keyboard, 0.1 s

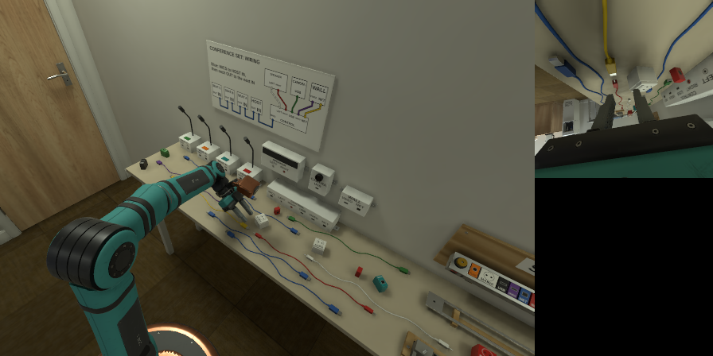R -43 813 699, 64 69 -35, 49 -1 87, 33. Base. Camera 880, 3 65 76, 100 -5 0

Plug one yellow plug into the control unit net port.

> a3 f2 w1 e1
